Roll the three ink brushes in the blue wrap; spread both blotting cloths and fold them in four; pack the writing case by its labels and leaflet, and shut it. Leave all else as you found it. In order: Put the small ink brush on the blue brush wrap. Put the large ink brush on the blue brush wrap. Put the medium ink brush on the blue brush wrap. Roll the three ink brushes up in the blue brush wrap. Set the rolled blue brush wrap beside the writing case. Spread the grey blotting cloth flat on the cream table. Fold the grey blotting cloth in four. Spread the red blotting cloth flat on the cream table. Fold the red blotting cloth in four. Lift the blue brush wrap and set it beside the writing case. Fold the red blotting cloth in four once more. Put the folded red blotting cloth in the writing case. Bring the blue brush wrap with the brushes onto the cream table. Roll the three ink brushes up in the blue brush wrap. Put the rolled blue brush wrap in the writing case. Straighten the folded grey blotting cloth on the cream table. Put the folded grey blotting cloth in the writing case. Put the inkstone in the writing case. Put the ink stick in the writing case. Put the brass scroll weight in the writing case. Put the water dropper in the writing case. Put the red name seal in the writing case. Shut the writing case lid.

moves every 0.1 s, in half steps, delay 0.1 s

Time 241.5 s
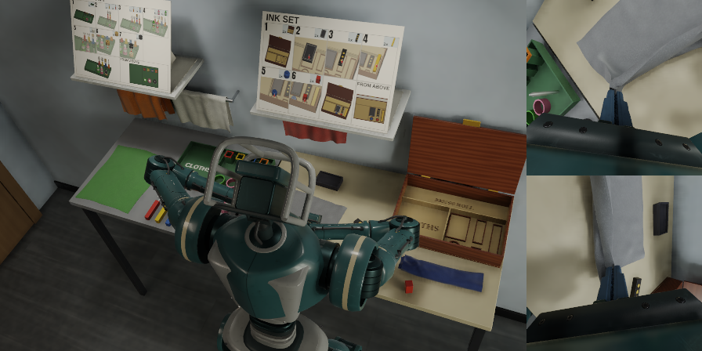C548 R488866501524581553533441574002e549825463 L449868522518591538522534409003e371794524

R486528471489500504500 L487524473483492505500
R487524473489500504500 L487520473484492504500e503502501
R486522471490500506500 L487520473484492504500e500504500
R486520471490500506500 L489520472484492504500e503504501
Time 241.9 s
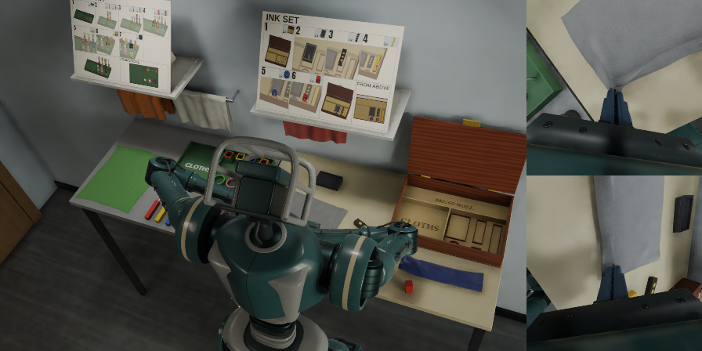C548 R485871495521586547535449578002e548829461 L446873517513595529527525407003e372796524

R488520470491500504500 L487518473486492503500
R490518474491500504500 L488516475486494503500
R489516478493500503500 L489514478489494504500
R493512481493500503500 L492512484491496504500
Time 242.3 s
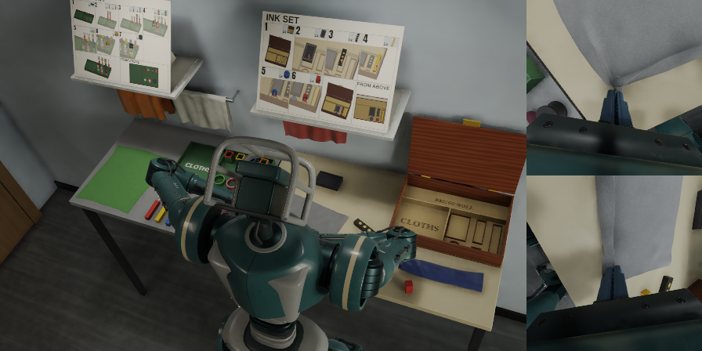C548 R483875489518589541537455581002e547832459 L443876511509598519531515406003e372797524

R494510485494500502500 L493510488493498503500
L495504493496498501500
hold
hold
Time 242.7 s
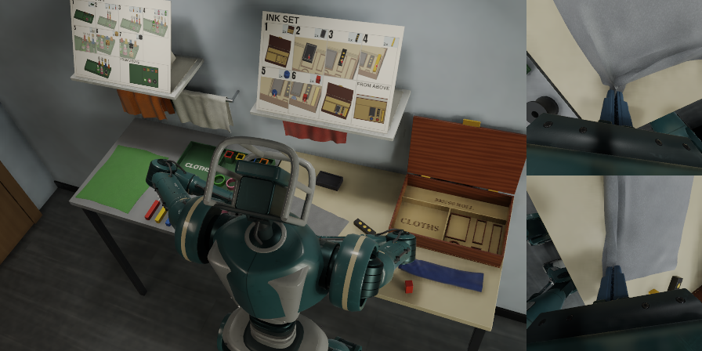C548 R481877487517591539537458583002e547833458 L442878509507598516532512406003e372797524

hold
R499498492497502503500e503498503 L498502501498502501500
R499494486496502506500
R497490482497502508500 L496500500499504503500
R496488480495502510500 L494498500497504503500
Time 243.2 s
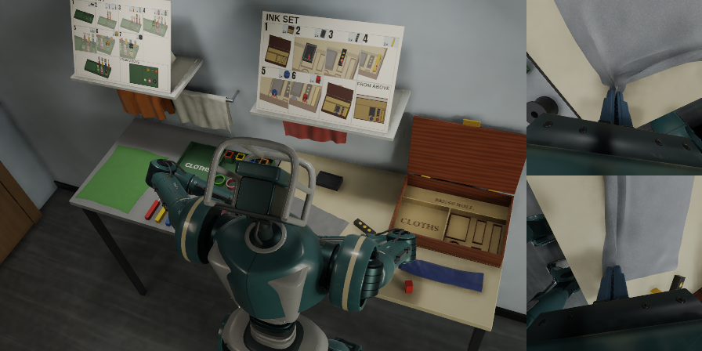C548 R481876485515592537539460583002e548833458 L442878509508599515531512406003e371797524

R498490479494504511500 L492500501497504503500
R498494479494504511500 L492500501497506503500
R498500477494504511500 L491502499497508503500
R498506477494506511500 L492502501498508505500
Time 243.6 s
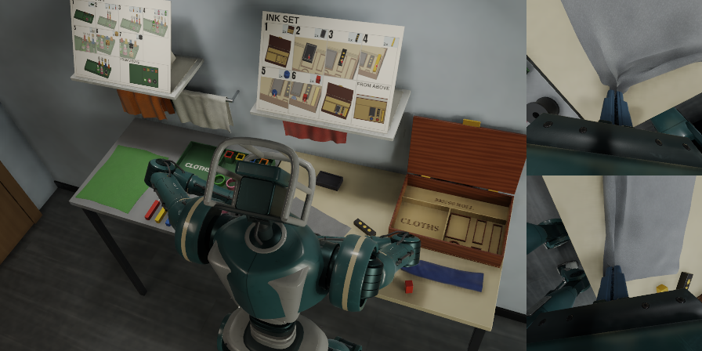C548 R480874481507594534544466583002e550834454 L441877508507599512527510404003e370796524

R498512477492506512500 L491502504496508506500
R499514477491504510500 L491502504496508506500
R502514478490504508500 L491504504498506505500
R503512481491504506500 L490504506500504504500
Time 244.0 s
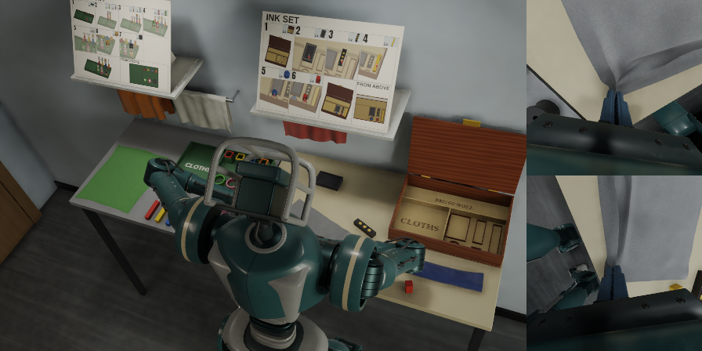C548 R478876477499595531549474583002e553835450 L441878508506600507520506402003e370796524

R506510487 L490502508
L490502508501500504500
hold
hold
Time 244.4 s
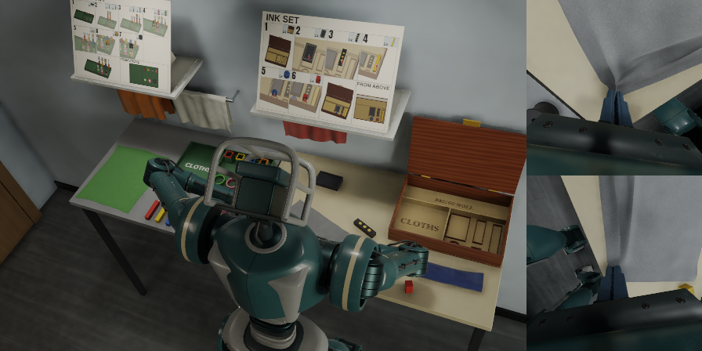C548 R478877476496596529551477583002e554836449 L440878507506600506518505402003e370796524

R506504493495502498510 L494502507
R502504495495500498507 L496502506502498506505
R498500501 L500502500
R495498504496500500500 L502502495499500503504
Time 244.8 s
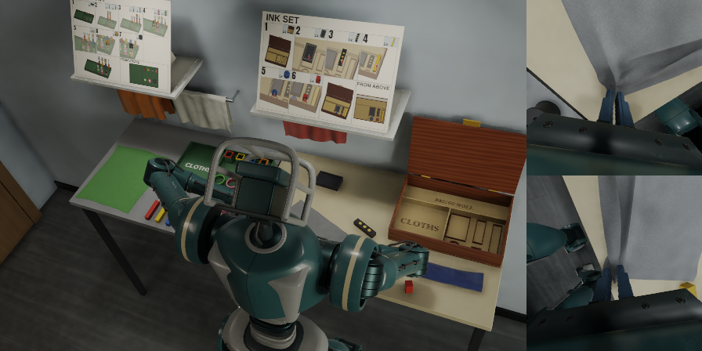C548 R478877475497596527550478584008e553836449 L440878508503600507519506402006e371796524

R495496504496500501504 L504502494496500501500
R495496504496500501507 L502504495496500501507
R496498501494500502500 L501504497496500501500
R499500496494500500500 L499504496494500502508
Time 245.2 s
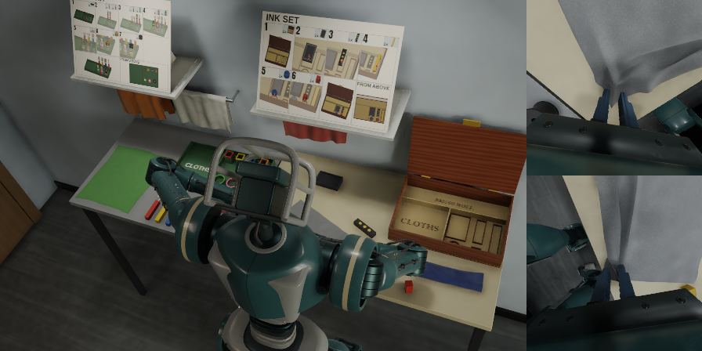C548 R477876476496597524551482584015e553836450 L440878507502600504519504402017e372796525

R498498494492500501500 L499504498494500502500
R497498493490500502503 L499504498494500502504
R497498493488500503500 L497504499
R496498489487500501500 L497502499496502501500
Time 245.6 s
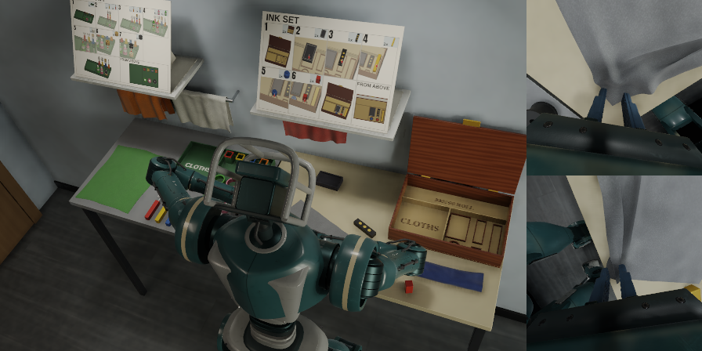C548 R477876474495598517551488585018e552836450 L440878507501600501519501402028e372796525

R495492487486502501500 L498496501498506501500
R494486485484502502504 L501490502498510501500e504486505
R495480487484502502500e497490514 L503480501500516500500
R497476488487504501500e498482522 L505472502500520500500
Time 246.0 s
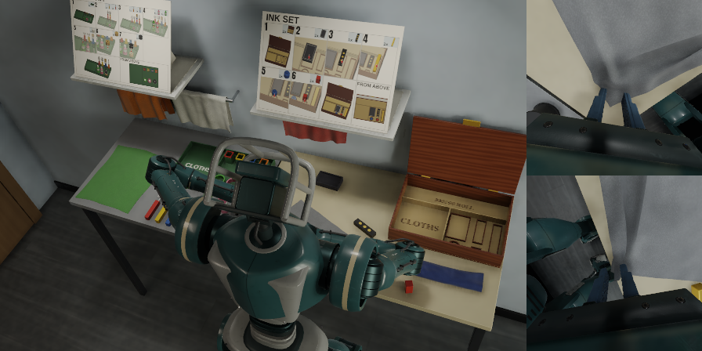C548 R476873472494600506552498585022e551836452 L440876507500600500512500401028e372793525

R504470499490508497500e501472530 L505468507500524500500
R508466505494510496505e503466535 L510466513500528500500
R515464516496510495500e508456538 L513464516500534500500
R517464517497510493500e511452539 L515464518500534500500
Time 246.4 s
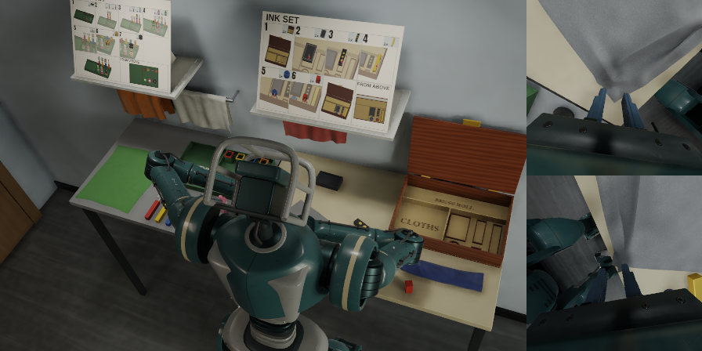C548 R477867472496600501557501582027e552829458 L442869509500600500492500400028e373789526

R518468519498510494500e510456531 L515468518500530500500
R514476514498508494500e508468520 L511476513500522500500
R509486507e504482511 L507488506500512500500
L503496503
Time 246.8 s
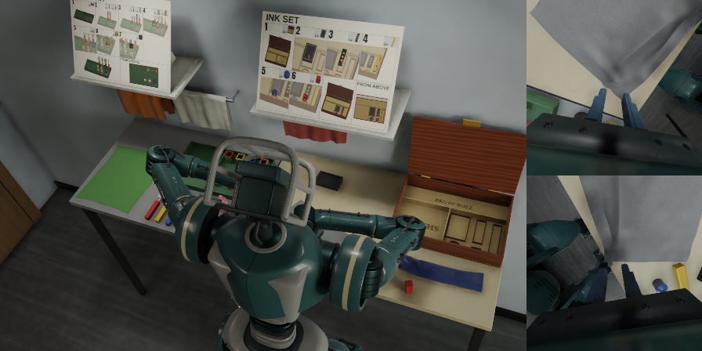C548 R480861475500600500562500579027e553822463 L444864512500600499476500403028e374785527

hold
hold
R497504508498500501500e500494504 L514500514500508500500
R495506515498500501497e499488509 L529500530500518500500
R495508521496498501500e499488509 L540500542500524500500
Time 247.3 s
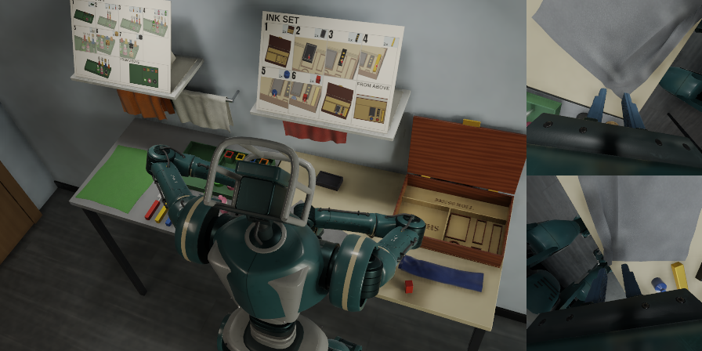C548 R480862476500600499562500578027e553820464 L446864514500600500472500404028e377785528

R494508524 L547500548500528500500
R493508526497498503500 L550500551500530500500
R493508526497498503496 L553498552500530500500
R494510524496496501500 L549498549502528499500
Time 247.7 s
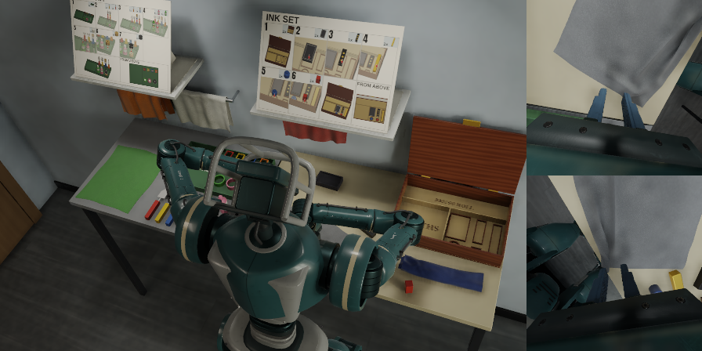C548 R479863481499600497561503579020e552820466 L456864524500600499453499412028e386785532

R494512522496496501500 L545500543502526499500
R492514523 L541506538500522500500
R493518520497498503495 L537512535500520500500
R495522519496496501500 L534520532502518499500
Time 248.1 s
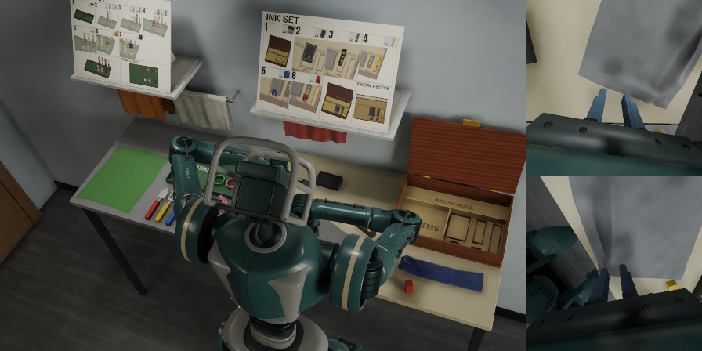C548 R477866486498600495559506581016e550820467 L465865533499600499438499422028e395786534

R495524519496498501500 L533526530502516499497
R492524518497498503500 L531530529500514500500
R493522516497498503497 L527530526500514500500e533512502
R496518512 L523526519501510497500e529508502
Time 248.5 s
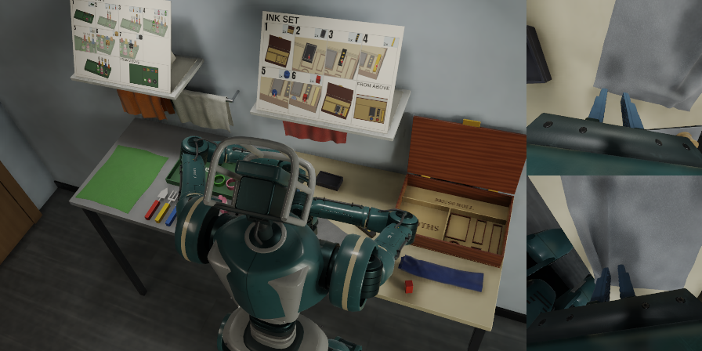C548 R476871490496600492557509582012e548821467 L472870539499600499429499429025e403789535

R497514510498498501500 L516518513501508497500e520508501
L507510508
L503502503
L502500499500500500500
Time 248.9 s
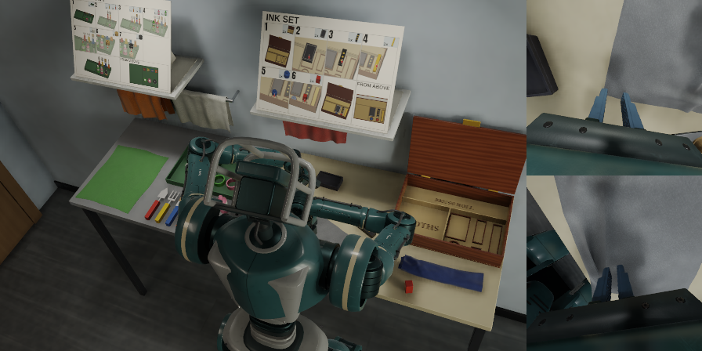C548 R475873491496599490556511582012e547822467 L475874542500600500426500433025e405790535

R500500500
hold
L498506501
L500514500
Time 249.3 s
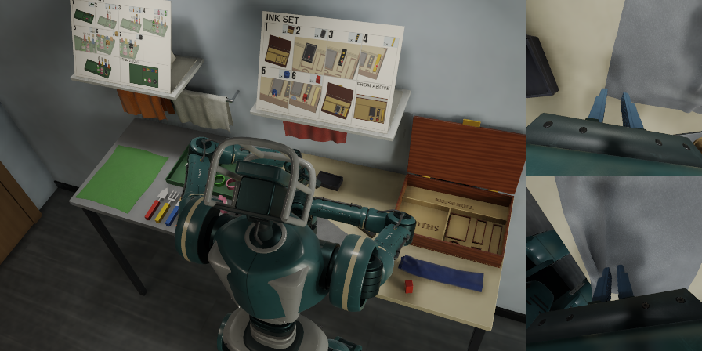C548 R475873491496599490556510582012e547822467 L475874541500600500426500433025e405790535

L501520502
L501520502
L501518502
L502514499
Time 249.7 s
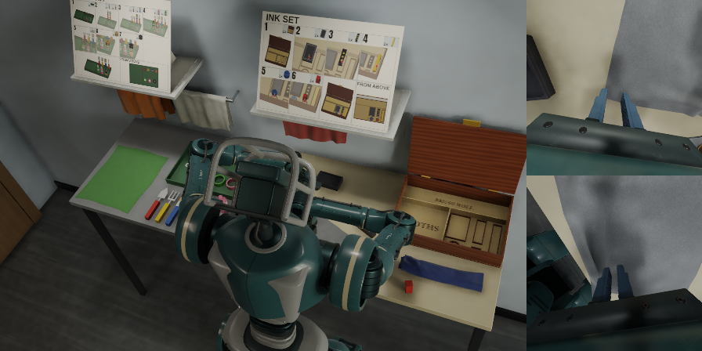C548 R475873491496599490556510582012e547822467 L475877542500600499426500433025e406793534

L502508499
hold
L500504500
hold
L500504500500500500493
hold
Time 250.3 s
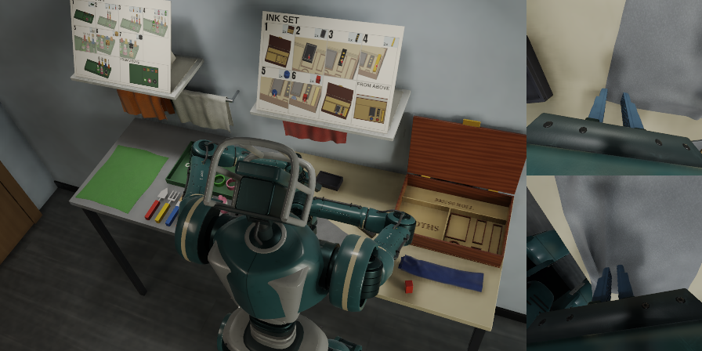C548 R475873491496599490556510582012e547822467 L475879542500600500426500433025e407793534

L501504502
hold
hold
L500504500500500500493
L501504502
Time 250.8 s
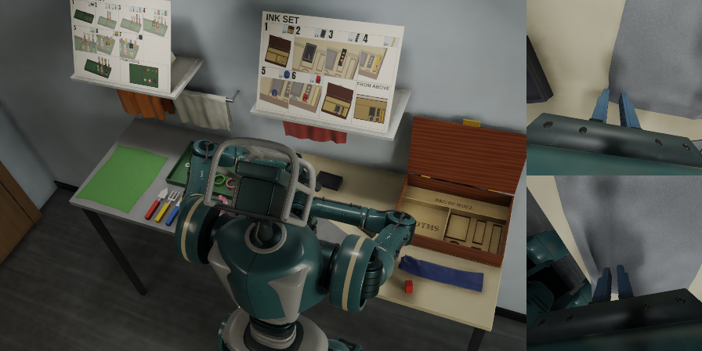C548 R475873491496599490556510582012e547822467 L475878542500600500426500433015e407793534

hold
hold
L500504500500500500493
L503504501500500500493
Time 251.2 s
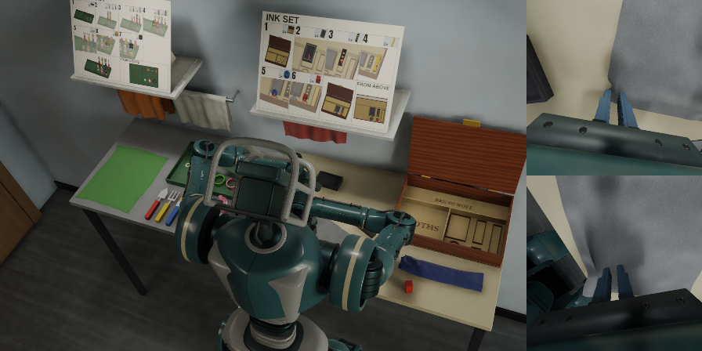C548 R475873491496599490556510582012e547822467 L475878542500600500426500433010e407793534

L503504501500500500495
L501504502500500500495
L500504500500500500495
hold
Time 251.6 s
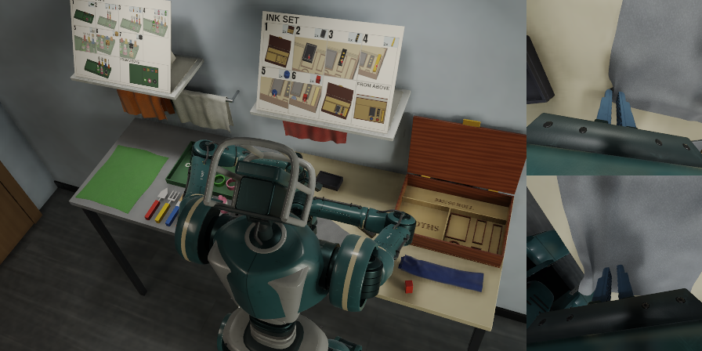C548 R475873491496599490556510582012e547822467 L475878542500600500426500433009e407793534

L501504502
hold
hold
L500504500
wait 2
L500502500
hold
L500500500
hold
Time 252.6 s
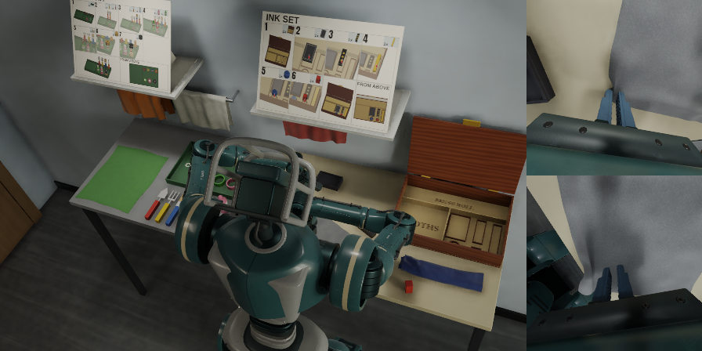C548 R475873491496599490556510582012e547822467 L476878542500600500426500433009e407793534

L500498500
hold
hold
hold
R499506498
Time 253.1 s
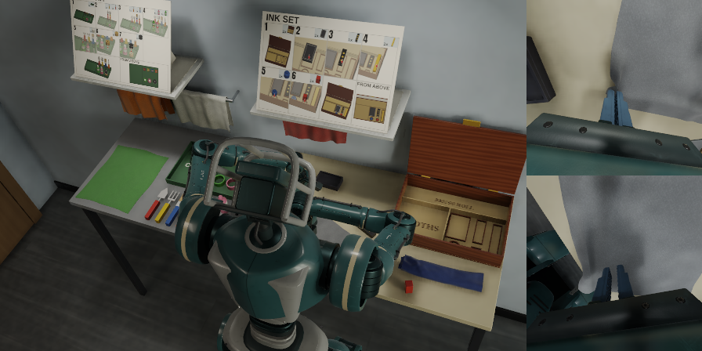C548 R475873491496599490556510582012e547822467 L476878542500600500426500433003e407793534

R498512494
R496516491
R498516490
R497516488
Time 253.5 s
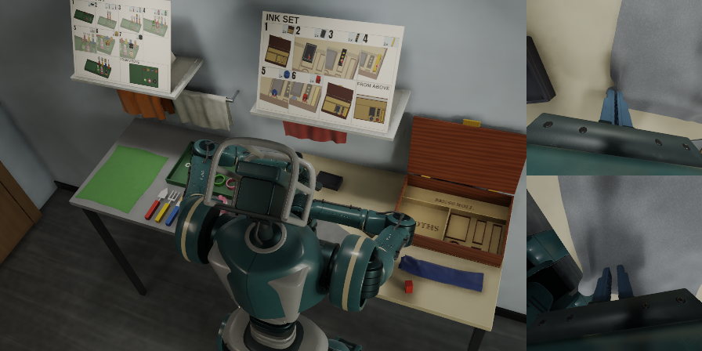C548 R475876490496599490556510582012e547823466 L476878542500600500426500433003e407793534

R497512486
R495506483
R496502480
R496500474498500501500
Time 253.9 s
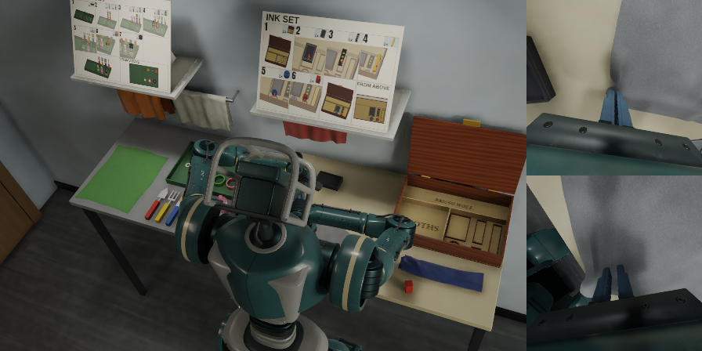C548 R474878486496599490556510582012e547825465 L476878542500600500426500433003e407793534

R495500470496500501500
R495500465494500502500
R494500464
R494500464496500501500
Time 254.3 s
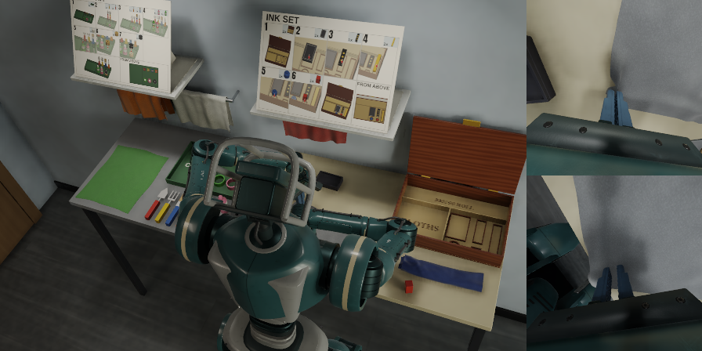C548 R473878479495599488556513582012e548827463 L476878542500600500426500433003e407793534

R494500464494500502500
R495502465494500502500
R493502466494500502500
R492502464493500503500
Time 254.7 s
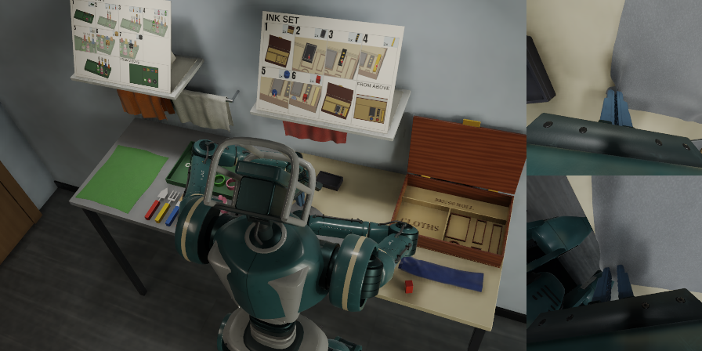C548 R472878472493599485556517581012e548829461 L476878542500600500426500433003e407793534

R493502460491500504500
R494502462493500503500
R495502465493500503500
R498500477494500502500
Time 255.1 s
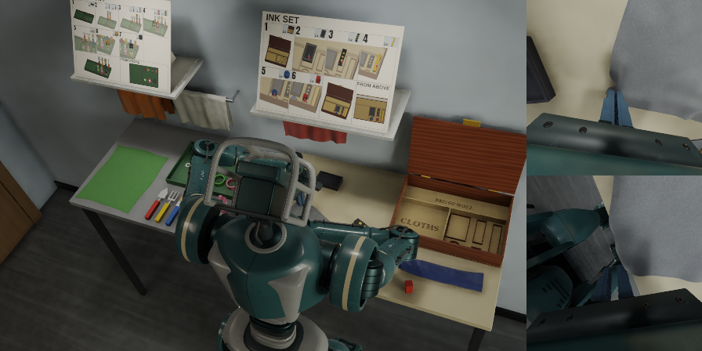C548 R470878464490597479556523580012e549831459 L476878542500600500426500433003e407793534

R500498483
R503488490498500501500
R506476498498502501500
R507466502499504498500
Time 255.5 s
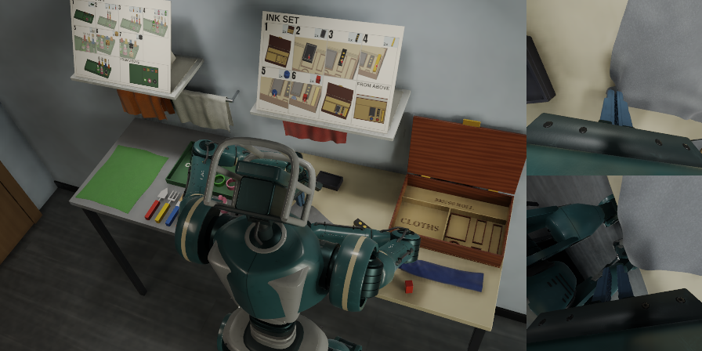C548 R471875463490597478556524579012e550831458 L476878542500600500426500433003e407793534

R508460503499506498503
R513460510503508497500
R522464517507508495507
R532468526512510491500e520468512
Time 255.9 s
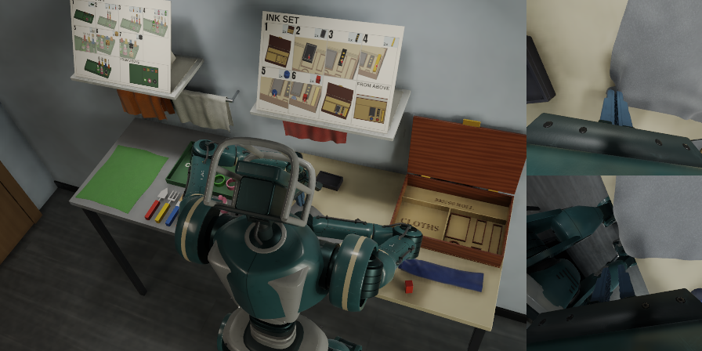C548 R474867464491598481560521577019e551828460 L476878542500600500426500433003e407793534

R536468531515512490503e524456517
R533474530514510492500e522458513
R525482525510506494500e520462512
R514490514507504495500e510476509
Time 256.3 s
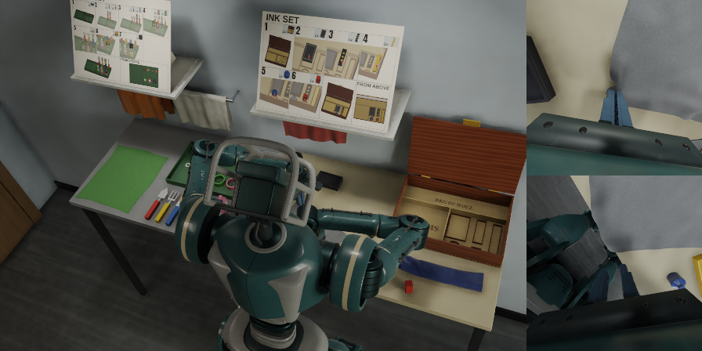C548 R480862470496599491567510574022e556819463 L476878542500600500426500433003e407793534

Re504490505
hold
hold
R512502515502502499500
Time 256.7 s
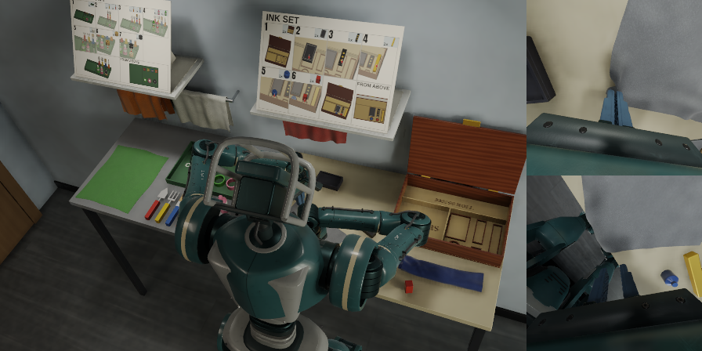C548 R481861471497600492567508573022e557818463 L476878542500600500426500433003e407793534

R527504530504504499503
R540506542506506498500
R545508549507508497504
R547510555507508497500
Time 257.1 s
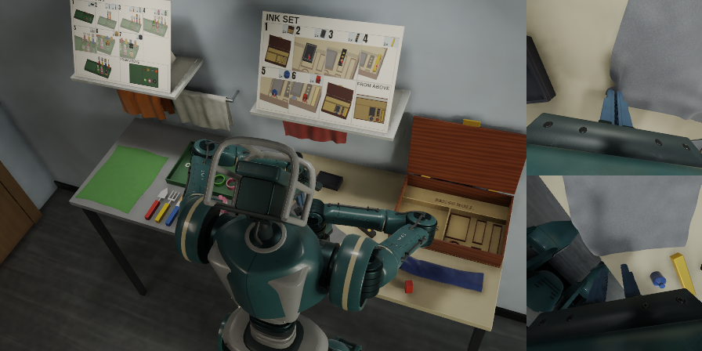C548 R488863479498600496570505571026e562816460 L476878542500600500426500433003e407793534

R547510555507508497500
R546510551505508496500
R542512546503508497500
R536516542502506499500
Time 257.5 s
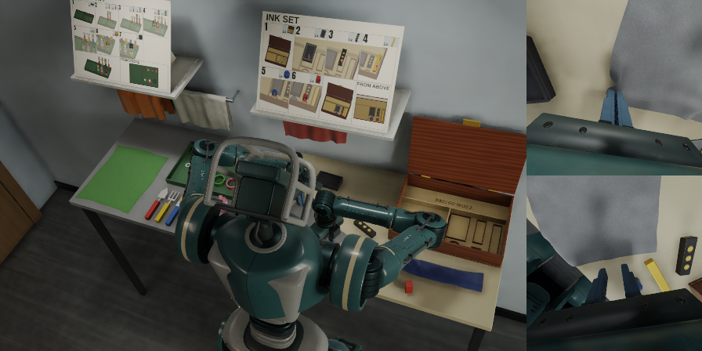C548 R498865489500600499574501567026e566813457 L476878542500600500426500433003e407793534

R531518540502506499500
R528522538
R527526537500504500500
R526528533500504500500
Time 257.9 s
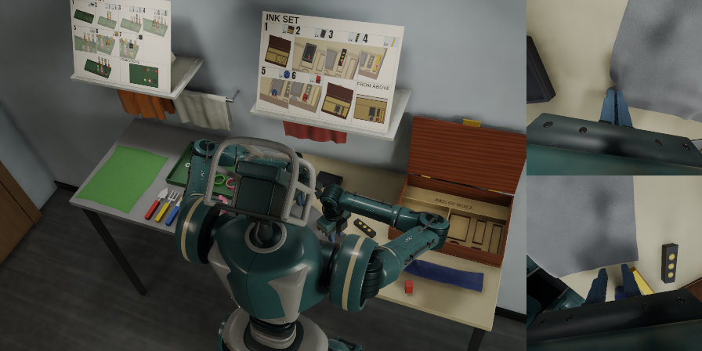C548 R504870497500600499576500564026e567813456 L476878542500600500426500433003e407793534

R522526530500504500500
R518522523
R513516516500502500500
R506508510
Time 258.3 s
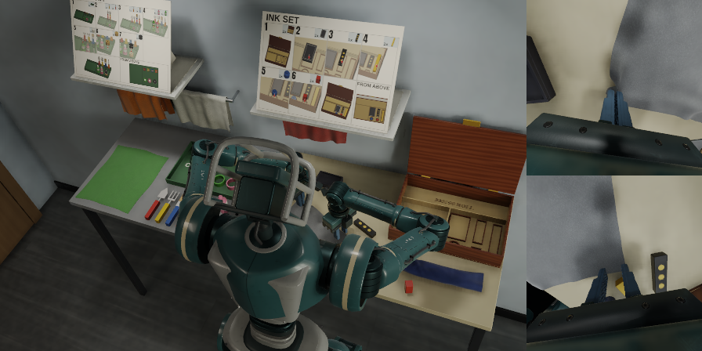C548 R508874502500600499578500563026e567814456 L476878542500600500426500433003e407793534

R501502504
hold
hold
R500506500
R500510500
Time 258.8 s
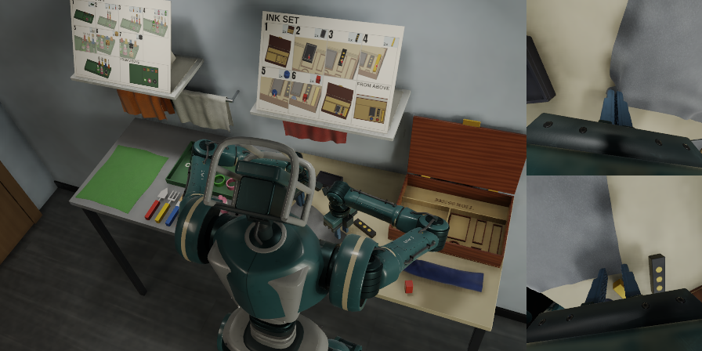C548 R508874503500600499578500563026e566815456 L476878542500600500426500433003e407793534

R500514500
R500516500
R500516500
R500512500
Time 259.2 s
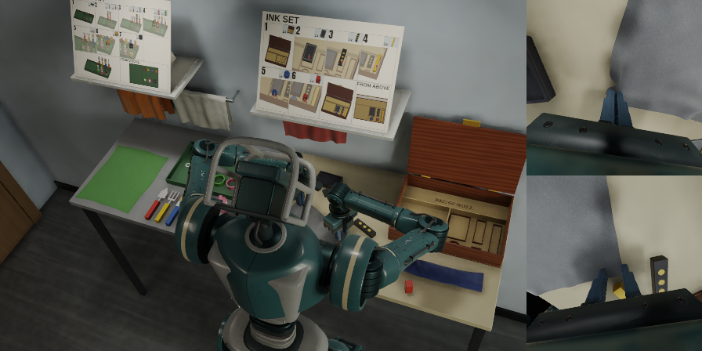C548 R508878503500600499578500563026e566816455 L476878542500600500426500433003e407793534

hold
hold
R500502500500500500493
hold
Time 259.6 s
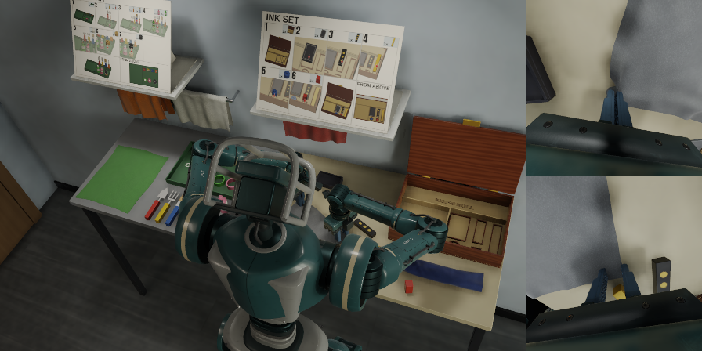C548 R508878503500600499578500563024e566816455 L476878542500600500426500433003e407793534

hold
hold
R502500499500500500493
R503500501
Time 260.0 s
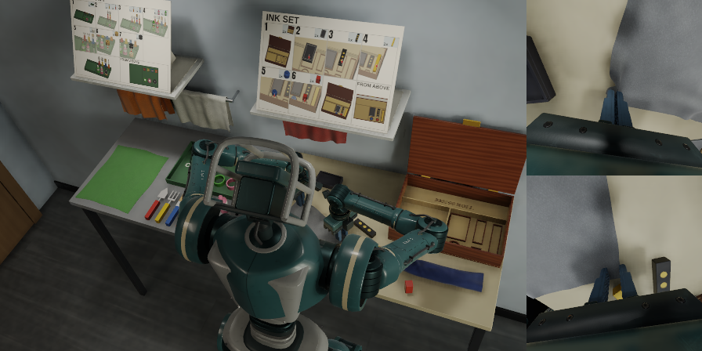C548 R508878503500600500578500563012e566816455 L476878542500600500426500433003e407793534

hold
hold
R500500500500500500494
R501500502500500500494
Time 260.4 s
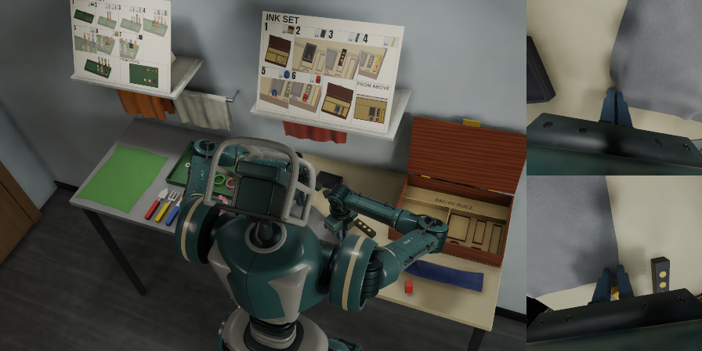C548 R508878503500600499578500563004e566816455 L476878542500600500426500433003e407793534

hold
R501500502501500502495
hold
R500500500500500500500
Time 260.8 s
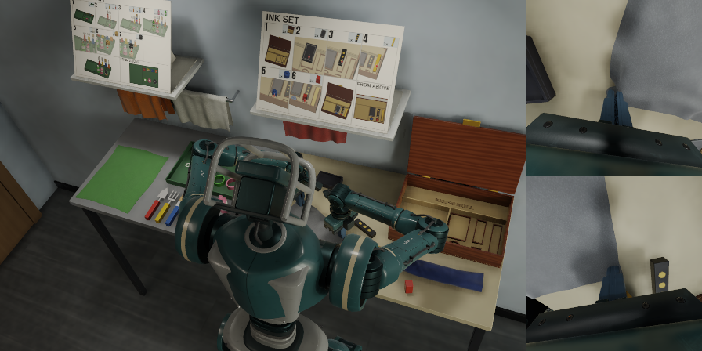C548 R509878503500600500578500563000e566816455 L476878542500600500426500433003e407793534

hold
R500500500
hold
R503500501
hold
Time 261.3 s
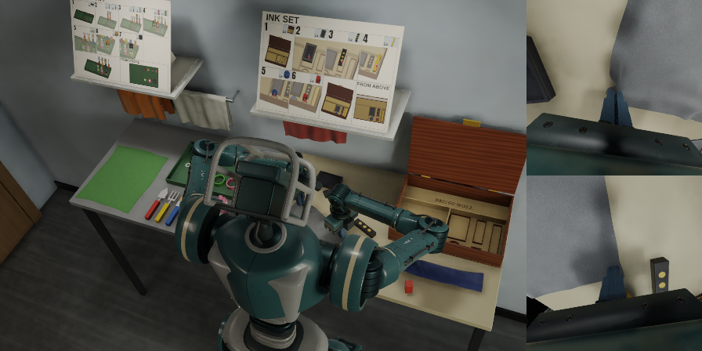C548 R509878503500600500578500563000e566816455 L476878542500600500426500433003e407793534

hold
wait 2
R499498498500500500510
R497494499500500500512
R497494499
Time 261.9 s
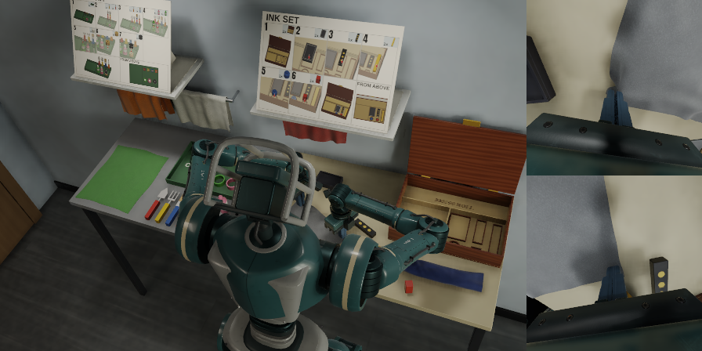C548 R509878503500600500578500563008e566816455 L476878542500600500426500433003e407793534

R497494499500500500512
hold
R499498498500500500506
hold
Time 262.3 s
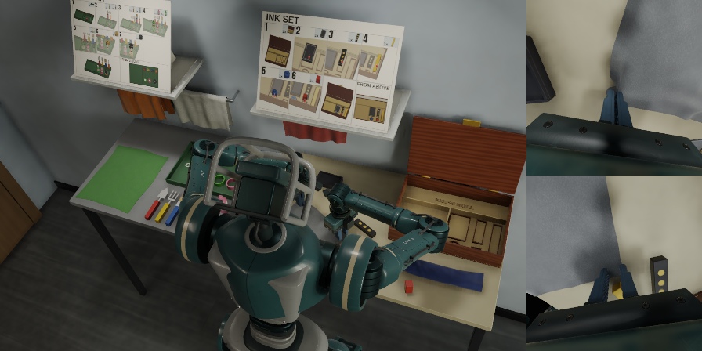C548 R508877503500600500578500563026e566816455 L476878542500600500426500433003e407793534

hold
R498502501
R498506501
R500508500
R499508498e501496502
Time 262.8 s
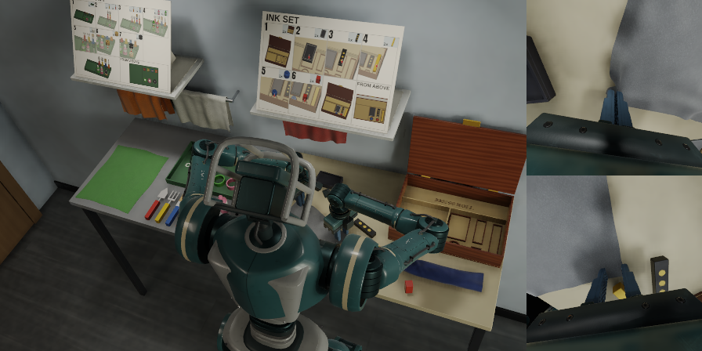C548 R508878503500600500578500563026e566816455 L476878542500600500426500433003e407793534

R500508500
R500506500
hold
hold
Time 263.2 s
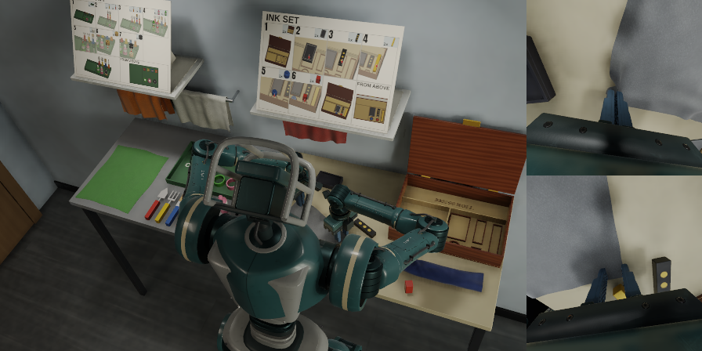C548 R508878503500600500578500563026e566815455 L476878542500600500426500433003e407793534

R500506500500500500493
R503504501
hold
hold
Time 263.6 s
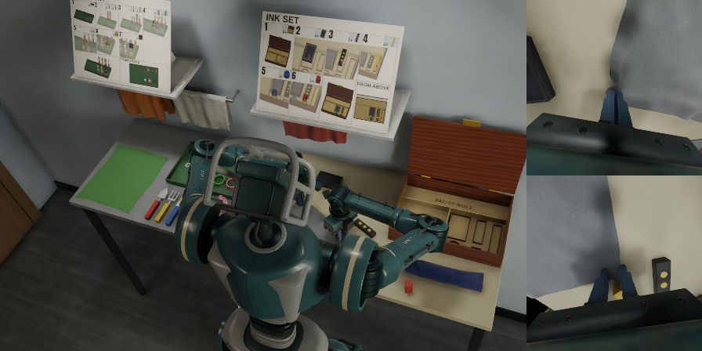C548 R508878503500600500578500563020e566815455 L476878542500600500426500433003e407793534

R502504499500500500493
hold
R503506501
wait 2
R503506501499500498493
